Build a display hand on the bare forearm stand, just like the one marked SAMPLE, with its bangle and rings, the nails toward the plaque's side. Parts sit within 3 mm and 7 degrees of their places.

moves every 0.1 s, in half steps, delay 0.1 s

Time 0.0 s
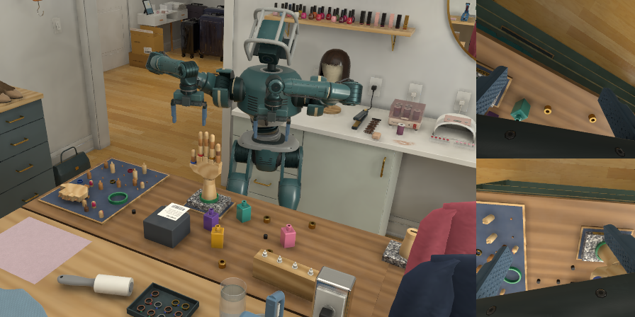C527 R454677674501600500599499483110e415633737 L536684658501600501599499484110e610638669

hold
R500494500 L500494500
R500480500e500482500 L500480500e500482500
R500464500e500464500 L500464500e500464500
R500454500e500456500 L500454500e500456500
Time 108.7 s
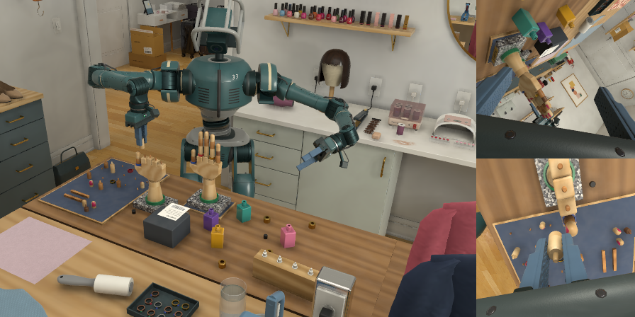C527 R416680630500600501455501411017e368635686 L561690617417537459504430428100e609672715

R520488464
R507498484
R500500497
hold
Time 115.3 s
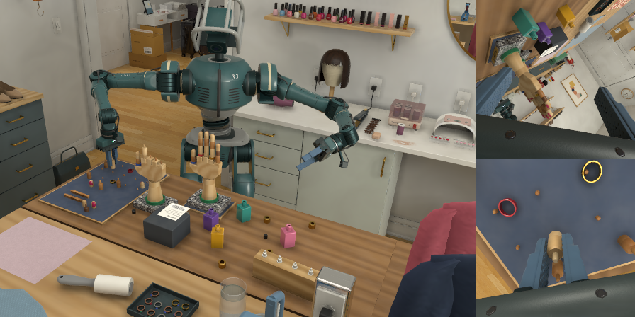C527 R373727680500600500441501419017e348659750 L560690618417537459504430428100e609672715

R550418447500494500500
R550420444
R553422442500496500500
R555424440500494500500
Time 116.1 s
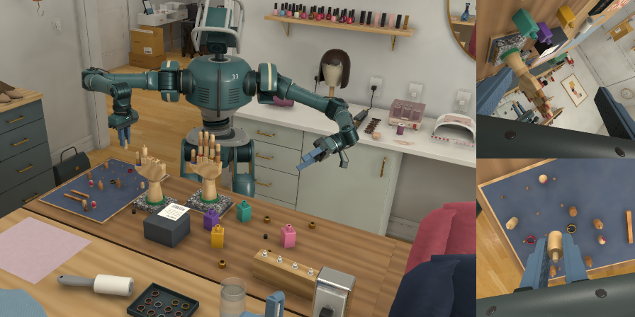C527 R395693656500600501447501415017e350647715 L560690617417538459504430428100e609672715

R560434434500494500500
R563438431499494498500
R564442430499496498500
R567454428500496500500
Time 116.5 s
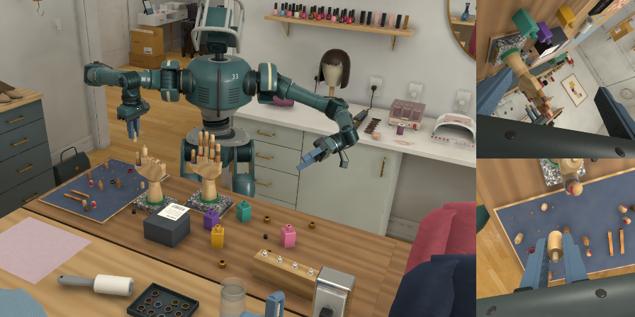C527 R409677639500600501451501413017e363634693 L560690617417537459504430428100e609671715

R569470424500494500500e576464431
R558498435
R539530459497496500500
R519540479
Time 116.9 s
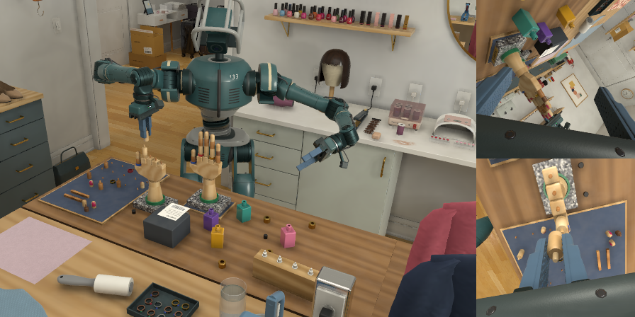C527 R423672624500600501454501411017e376630680 L561690617417537459504430428100e609672715

R504524492
hold
hold
hold
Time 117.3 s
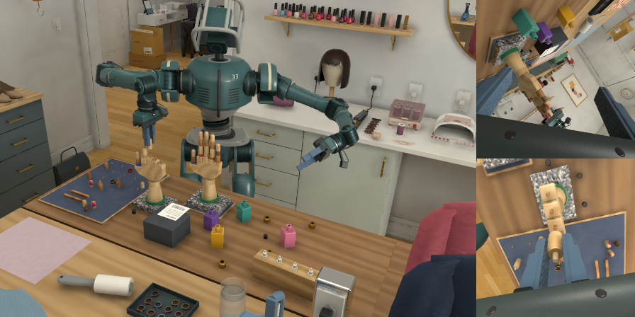C527 R424677622500600500455500411017e377631680 L561690617417537459504430428100e609672715

R500510500
R500522500
R498526501
R498526501
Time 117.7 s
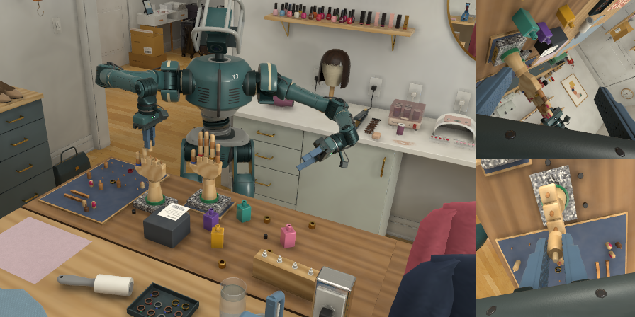C527 R424681622500600500455500411017e376633680 L561690617417537459504430428100e609672715

R500524500
R502520499
R500518500
R500516500
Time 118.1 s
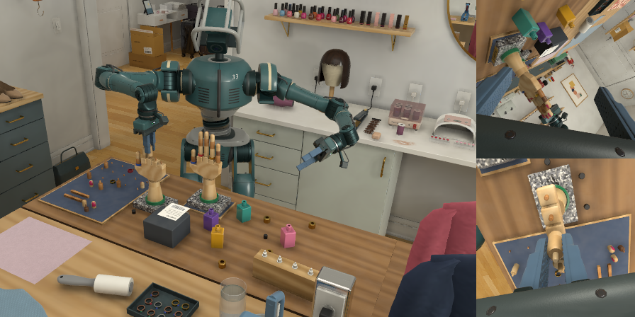C527 R424685622500600500455500411017e376635680 L561690617417537459504430428100e609672715

R500510500
hold
hold
R500502500500500500514
hold
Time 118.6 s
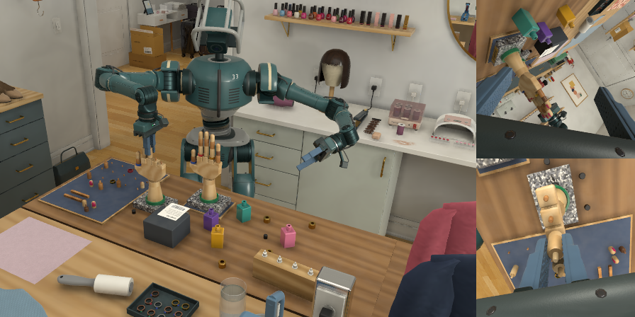C527 R424686622500600500455500411017e375635680 L561690617417537459504430428100e609672715

hold
hold
R500486500
R500462500
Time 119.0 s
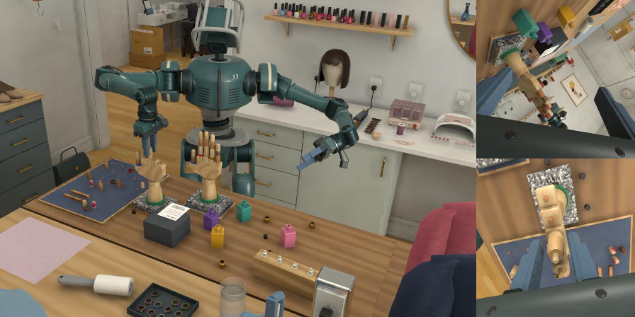C527 R424686623500600500455500411031e375635680 L561690617417537459504430428100e609672715

R499444511501500502500
R492440532504502505500
R484464554506506508500
R479510573508506509500
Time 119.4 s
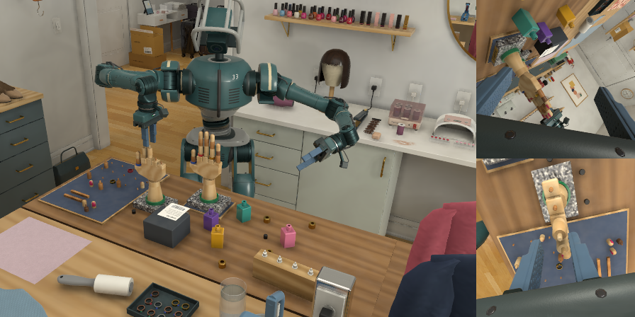C527 R423676626499600501454501411031e375631681 L561690617417537459504430428100e609672715

R478546582509506511500e461510534
R477560580507506512500
R479564576506506511500
R481568575508506509500
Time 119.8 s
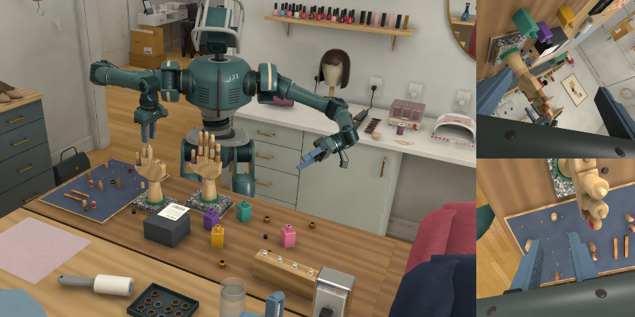C527 R418685644490599507449501414031e366634689 L561690617417537459504430428100e609672715

R479570573509506511500
R480572570509506511500
R481572569506506511500
R480572568506506511500
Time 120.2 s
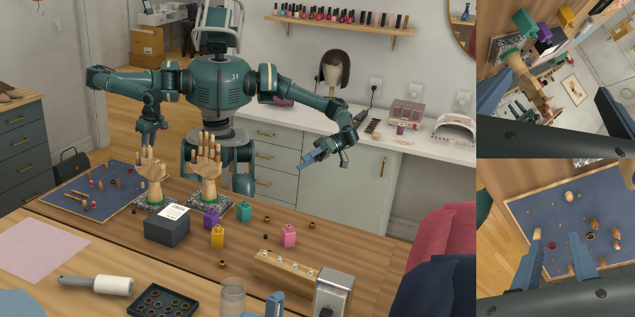C527 R415698658484598513446502416031e362639693 L561690617417537459504430428100e609672715

R479572566506506511500e490522513
R482574563506506511500e493520508
R483568555506506511500
R485558543505506509500
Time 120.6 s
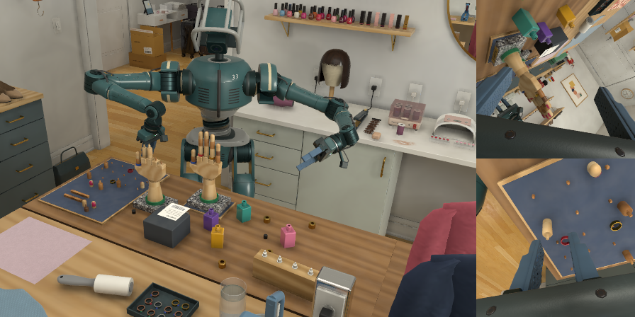C527 R411714673476596518442501419031e359645696 L560690617417537459504430428100e609672715

R490540526
R496518511
hold
hold
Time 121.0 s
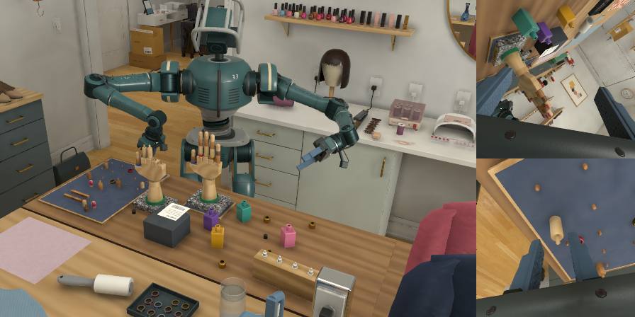C527 R409723679473594520440500420031e358648697 L560690617417537459504430428100e609672715

R493520503
R486542508
R486546508
R489538506
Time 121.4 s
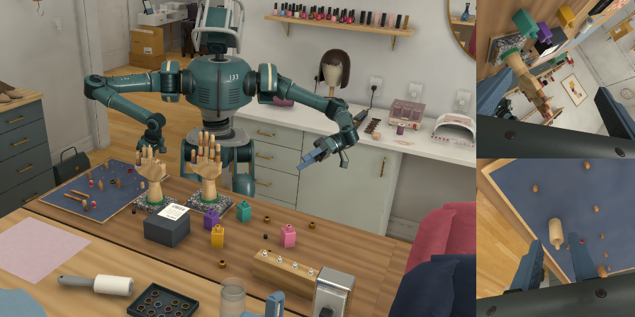C527 R407728680473594521440500420031e358650697 L561690617417537459504430428100e609672715

R492528506500500500500
R494520505
R497510503
hold
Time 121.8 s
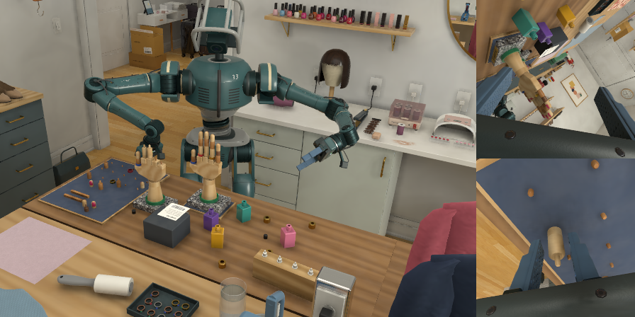C527 R405734682473594521440500420031e357653698 L561690617417537459504430428100e609672715

hold
R500500500500500500469
hold
hold
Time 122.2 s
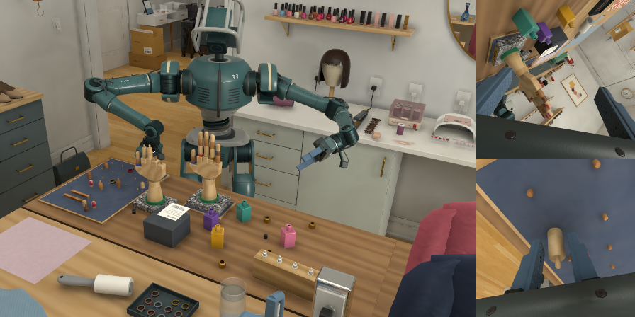C527 R405735682473594521440500420025e357653698 L561690617417537459504430428100e609672715

hold
hold
hold
R500496500
R502478499
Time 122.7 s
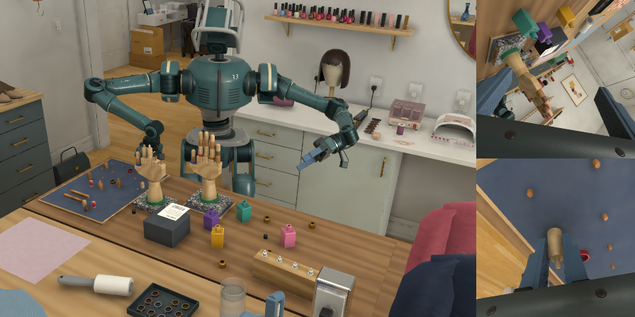C527 R405735682473594521440500420017e357653698 L561690617417537459504430428100e609672715

R502456493
R508434478500496500500e505470496
R517422461
R521418447501496502500
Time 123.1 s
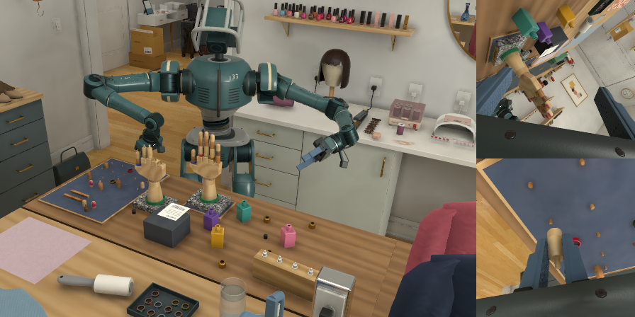C527 R407721677473594520441500419017e358647697 L560690618417537459504430428100e609671715

R522420444501494502500
R523422440500494500500
R525424439500494500500
R525424436500494500500
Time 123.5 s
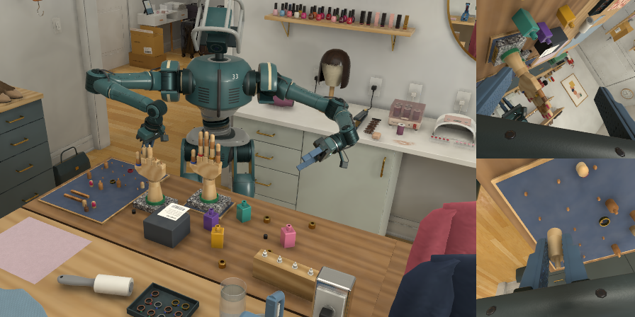C527 R412704664472594519445500417017e364640690 L560690617417537459504430428100e609672715

R525426436500494500500e540458467
R527428435500496500500e543456468
R528430433500496500500e550450470
R529434431500494500500e558438474
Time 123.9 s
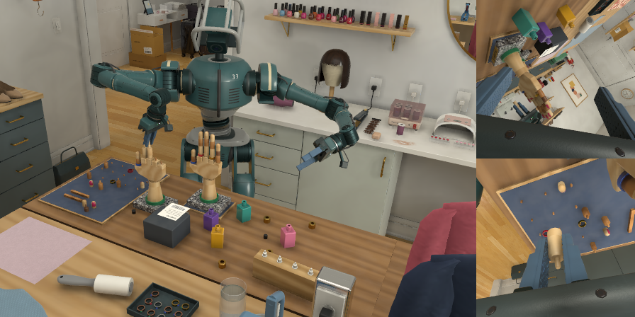C527 R418688649471594519448501415017e373631683 L560690617417537459504430428100e609672715

R529436428498494501500e564442474
R531438424498494501500e568450473
R532446422500494500500e573462472
R533464417499494498500e578480466
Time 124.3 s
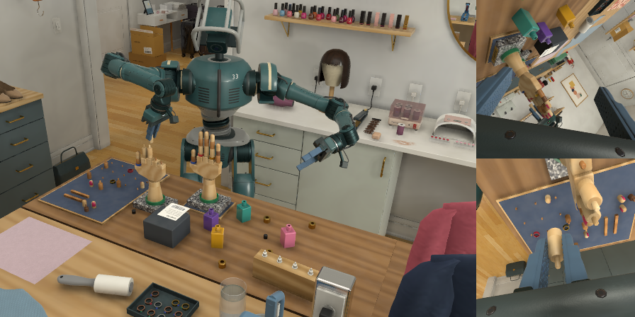C527 R424675633471594517451501413017e388620677 L561690617417537459504430428100e609671715

R533484417
R525516441498496501500
R512542470498496501500
R501534489
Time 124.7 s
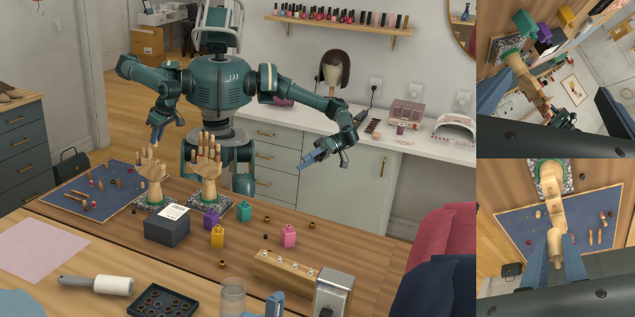C527 R429676620470594516454500411017e400622670 L561690617417537459504430428100e609672715

hold
R500502500
hold
R500504500
R498512501
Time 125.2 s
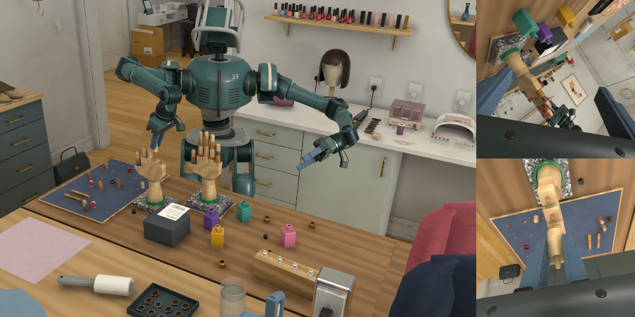C527 R429678620470594515454500411017e400623670 L561690617417537459504430428100e609672715

R500520503
R500524500
R500524500
R500524500
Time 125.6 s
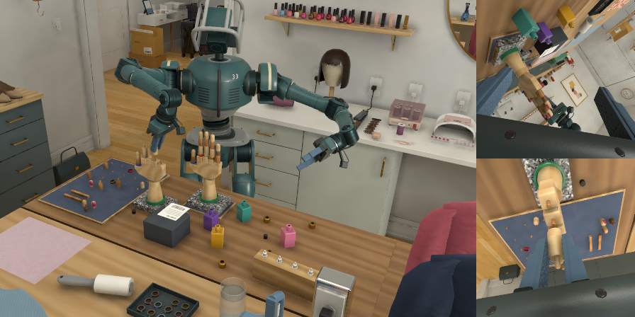C527 R429682620470594516454500411017e399625669 L561690617417537459504430428100e609672715

R500522500
R500520500
R500518500
hold
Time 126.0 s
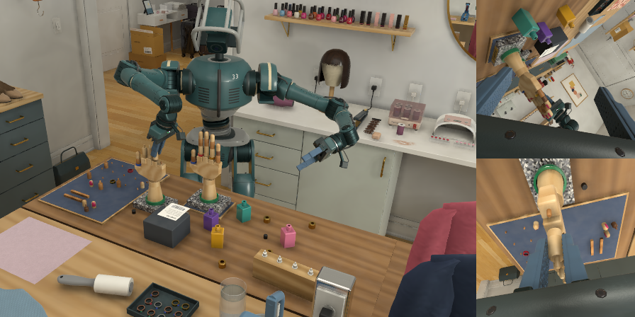C527 R429687620470594516454500411017e398626669 L561690617417537459504430428100e609672715

hold
R500502500500500500514
hold
hold
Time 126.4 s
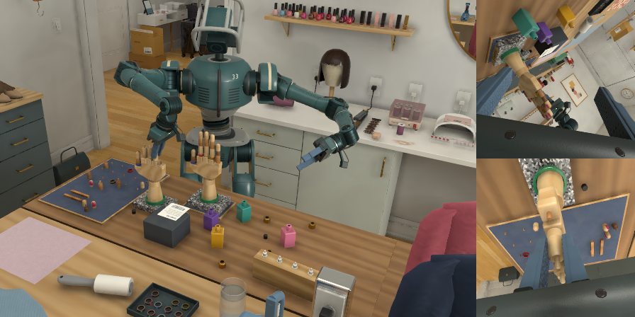C527 R429687620470594515454500411017e399626669 L561690618417537459504430428100e609672715

hold
R500496500
R500472500
R496448501
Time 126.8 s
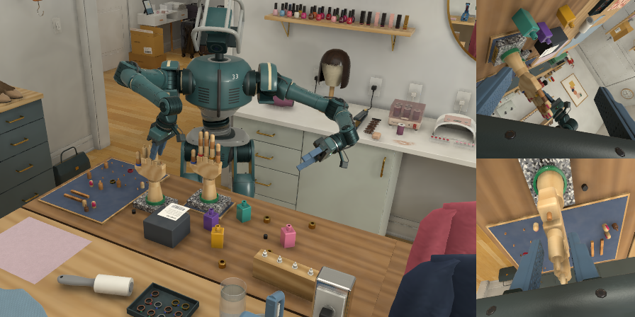C527 R429687620470594516454500411031e398627669 L561690617417537459504430428100e609672715

R472448513499500498500
R440464525499500496500
R415494532498500494500
R406522537498500494500e412506550
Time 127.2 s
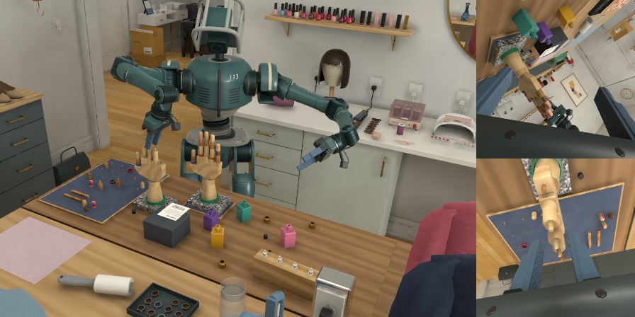C527 R423678623471595515454500411031e392623673 L561690617417537459504430428100e609672715

R409540537499500496500
R412546538499500496500
R414552536498500494500
R414556533496500495500
